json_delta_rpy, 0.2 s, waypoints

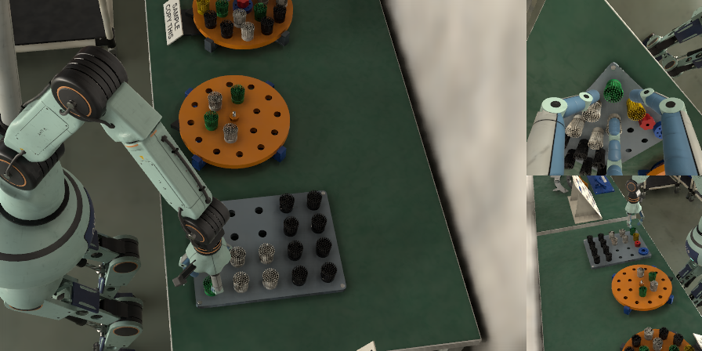R 328 -236 94, 0 -1 -100, -23 97 -1, 50, tips 0 -33 147, 29 17 147, -28 17 146. Base. Camera 310 -954 1649, 9 52 -85, 99 -13 3

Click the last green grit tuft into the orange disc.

{"arm": {"position": {"x": -0.1, "y": -2.0, "z": -28.0}, "grip": 0.29, "thumb": {"thumb_x": 0.0, "thumb_y": 5.0, "thumb_z": 0.0}, "index": {"index_x": -4.0, "index_y": -2.0, "index_z": 0.0}, "middle": {"middle_x": 4.0, "middle_y": -2.0, "middle_z": 0.0}}}
